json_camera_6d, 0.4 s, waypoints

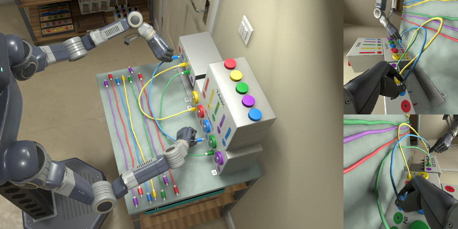R 96 113 1430, 64 19 75, -29 -84 46, 0, tips 15 36 125, 16 56 126, 7 45 64, -10 42 57, -22 41 52. L -8 -263 1507, 62 21 76, -29 -84 46, 0, tips 16 -37 125, 17 -57 126, 7 -44 64, -10 -42 57, -22 -41 52. Base. Camera 2194, 6 -50 -87
{"right": {"position": [0.096, 0.113, 1.430], "rotation": [-0.716, 0.507, 0.479, -0.285, -0.840, 0.462], "gripper": 0.000, "thumb": [0.015, 0.036, 0.125], "index": [0.016, 0.056, 0.126], "middle": [0.007, 0.045, 0.064], "ring": [-0.010, 0.042, 0.057], "little": [-0.022, 0.041, 0.052]}, "left": {"position": [-0.008, -0.263, 1.507], "rotation": [-0.732, 0.503, 0.459, -0.287, -0.839, 0.461], "gripper": 0.000, "thumb": [0.016, -0.037, 0.125], "index": [0.017, -0.057, 0.126], "middle": [0.007, -0.044, 0.064], "ring": [-0.010, -0.042, 0.057], "little": [-0.022, -0.041, 0.052]}, "base": [0.000, 0.000, 0.000]}

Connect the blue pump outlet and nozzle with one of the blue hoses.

{"right": {"position": [0.109, 0.106, 1.433], "rotation": [-0.716, 0.507, 0.479, -0.286, -0.840, 0.462], "gripper": 0.000, "thumb": [0.015, 0.046, 0.122], "index": [0.018, 0.046, 0.123], "middle": [0.007, 0.045, 0.063], "ring": [-0.010, 0.042, 0.057], "little": [-0.022, 0.042, 0.052]}, "left": {"position": [0.005, -0.264, 1.515], "rotation": [-0.729, 0.511, 0.456, -0.298, -0.836, 0.460], "gripper": 0.000, "thumb": [0.015, -0.046, 0.122], "index": [0.017, -0.049, 0.124], "middle": [0.006, -0.045, 0.064], "ring": [-0.010, -0.042, 0.057], "little": [-0.021, -0.041, 0.052]}, "base": [0.000, 0.000, 0.000]}
